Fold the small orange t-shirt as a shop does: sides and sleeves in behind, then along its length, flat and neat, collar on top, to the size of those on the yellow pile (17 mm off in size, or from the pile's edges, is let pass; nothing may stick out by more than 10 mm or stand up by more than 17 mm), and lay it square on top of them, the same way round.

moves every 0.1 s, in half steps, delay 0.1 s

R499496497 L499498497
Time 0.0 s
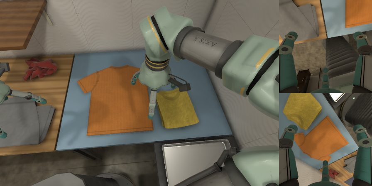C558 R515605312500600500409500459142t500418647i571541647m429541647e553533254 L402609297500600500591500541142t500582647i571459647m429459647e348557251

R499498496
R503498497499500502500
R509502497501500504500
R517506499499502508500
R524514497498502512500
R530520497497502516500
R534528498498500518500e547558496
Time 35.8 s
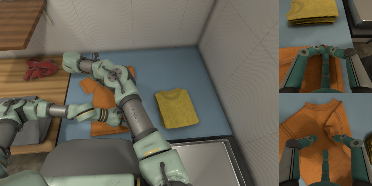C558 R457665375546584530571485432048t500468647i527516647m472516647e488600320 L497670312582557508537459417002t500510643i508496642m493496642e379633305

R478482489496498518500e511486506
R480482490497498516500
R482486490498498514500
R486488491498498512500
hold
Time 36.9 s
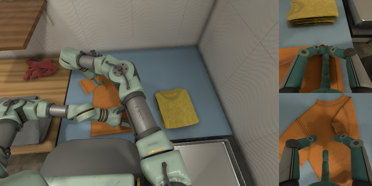C558 R452662373535589529574493433048t500468647i527516647m472516647e492597321 L497670312582557508537459417002t500510643i508496642m493496642e379633305

hold
hold
hold
R505498497
R507498498
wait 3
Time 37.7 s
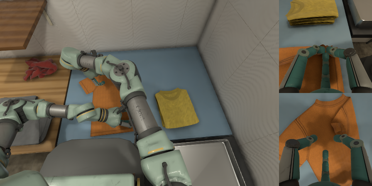C558 R452662373535589529574493433048t500468647i527516647m472516647e492597322 L497670312582557508537459417002t500510643i508496642m493496642e379633305

R511496499499500504500t500498500i502501500m498501500
R521494500495500509500t500490500i509505500m491505500
R532492504494502513500t500482500i516509500m484509500
R537490503493502517500
R539490504492502518500m491505500
R541492504490502520500
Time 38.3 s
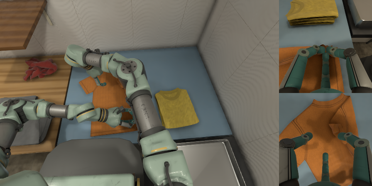C558 R457662374528592525574496432080t500451647i541524647m458524647e502596324 L497670312582557508537459417002t500510643i508496642m493496642e379633305

R542494505489502522500
R542498505489502522500
R541500504488502524500
R538502506488502524500
R536504505488504525500
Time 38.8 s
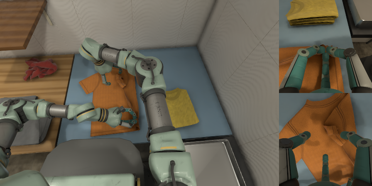C558 R464661376514597518573502432084t500450647i543525647m456525647e516598326 L497670312582557508537459417002t500510643i508496642m493496642e379633305

R534506505488504525500
R530508503488504525500
R527512502488502524500
R523514501488502524500
R520516502488502524500
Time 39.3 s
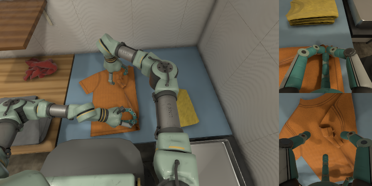C558 R470664377497600509570508430084t500450647i543525647m456525647e527603326 L497670312582557508537459417002t500510643i508496642m493496642e379633305

R518518502488504524500
R515518500489504522500
R511518499490502520500
R507518498492502518500
R504516499493502517500
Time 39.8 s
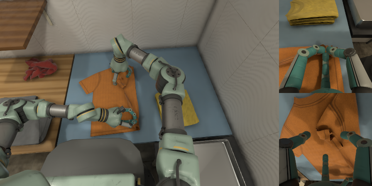C558 R473668377482598501567513427084t500450647i543525647m456525647e532609325 L497670312582557508537459417002t500510643i508496642m493496642e379633305

R503516499494502513500
R496510499
R489504496499500504500
R481500494
R477498493
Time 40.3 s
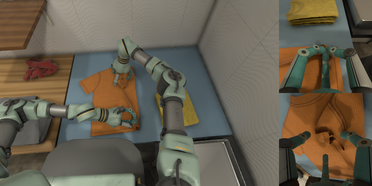C558 R472671377475597498566515426084t500450647i543525647m456525647e532611325 L497670312582557508537459417002t500510643i508496642m493496642e379633305

R475498494
R473498493
R470496495
R468494494
R468490496
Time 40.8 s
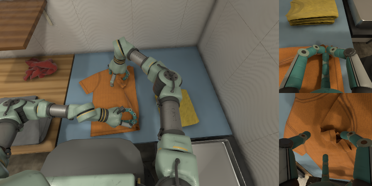C558 R467671377475597497566515426084t500450647i543525647m456525647e528611325 L497670312582557508537459417002t500510643i508496642m493496642e379633305

R466486495
R466486495
R464486495
R464488495
R464488495
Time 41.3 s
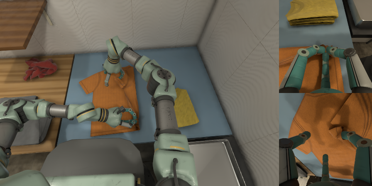C558 R459669376475597498566515426084t500450647i543525647m456525647e521610325 L497670312582557508537459417002t500510643i508496642m493496642e379633305

R462492494
R464494495
R464498495
R466502495
R466504495
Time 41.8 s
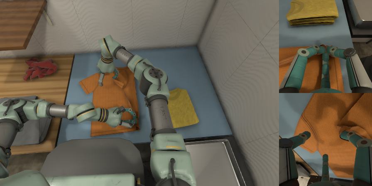C558 R452668376475597497566515426084t500450647i543525647m456525647e514609325 L497670312582557508537459417002t500510643i508496642m493496642e379633305

R468504494
R468502494
R470500495
R472498495
R477498495
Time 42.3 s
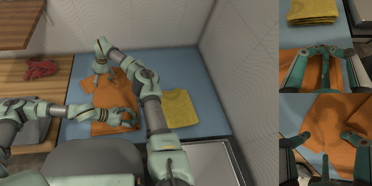C558 R445669375475597497566515426085t500450647i544525647m456525647e506609324 L497670312582557508537459417002t500510643i508496642m493496642e379633305

R478498495
R483498495
R489496496
hold
hold
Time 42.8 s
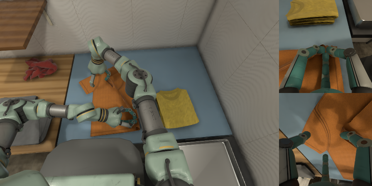C558 R441669375475597497566515426085t500450647i544525647m456525647e502608323 L497670312582557508537459417002t500510643i508496642m493496642e379633305

hold
Rt500501500i499499500m501500500
R504498495t500502500i497498500m503498500
R508500496t500509499i489494499m511494499
R509500497503500499500t500502500i497498500m503499500
R509500497t500511498i487492497m513492497
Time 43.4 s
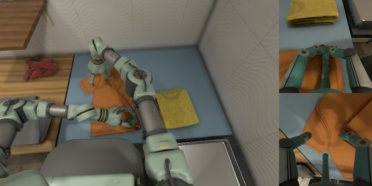C558 R441670375475597498566515426071t500455647i537522646m463521646e503608323 L497670312582557508537459417002t500510643i508496642m493496642e379633305

R509500499t500501500i500500501m499500500
R509502499503500499500t500503500i499499500m501499500
R509502499i503501501
R509502497503500497500t500503500i499499500m501499500
R509500497t500505499i493496499m506497499
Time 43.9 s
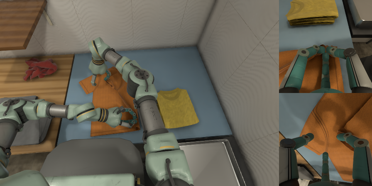C558 R442670376476597499566516427066t500459646i536521646m465520646e504609324 L497670312582557508537459417002t500510643i508496642m493496642e379633305

R509500497501500496500t500503500i498498500m502499500
R509500499t500504499i494497499m506497499
R507500498503500497500t500512497i486492496m514492496
R507500498t500501500i499499500m501499500
R508500496t500508499i490494498m510495498
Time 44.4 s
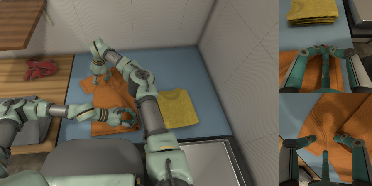C558 R444671376478598501566515427042t500469644i524515644m476514644e505609324 L497670312582557508537459417002t500510643i508496642m493496642e379633305

R509500497503500499500t500498502i503501502m497502503
R509502497t500503500i496497499m504498500
R509502499503500499500t500511497i485491495m514492495
R507500498501502498500t500503501i499499501m501499501
R507500498501502496500t500501501
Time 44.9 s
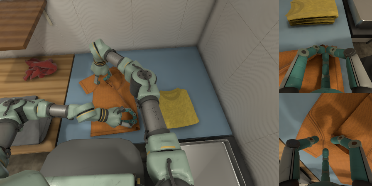C558 R445672376479598502566516427025t500476644i516510643m484510643e507610324 L497670312582557508537459417002t500510643i508496642m493496642e379633305

R508500496t500500501i501500501m500500501
R509500497503500497500t500501501i502501501m499501501
R509500497t500503499i495497498m505497498
R509500499t500512496i485491493m515491493
R507500498503500499500t500503500i498499501m502499501
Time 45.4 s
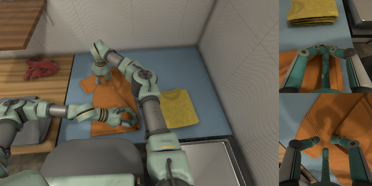C558 R447673376481598503566515427022t500478645i516509644m485509644e508610324 L497670312582557508537459417002t500510643i508496642m493496642e379633305

R507500498t500501502i501501503
R509500497503500497500t500499503i504502504m496502504
Rt500502501e496506499
R509498499t500505498i494496497m506496497
R507498498503500499500t500514493i482489490m518490490
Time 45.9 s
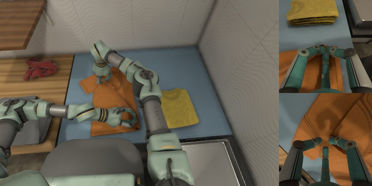C558 R448673376483598505566515427018t500482646i515509646m486508646e509610324 L497670312582557508537459417002t500510643i508496642m493496642e379633305

R509498499t500504501i498498501m503499501
R507498498503500497500t500500503i502501504
R509498499t500498504i507505504m493505504
R509498499t500501500i499500500m500500501
R509498499503500499500t500511494i486492492m514492492
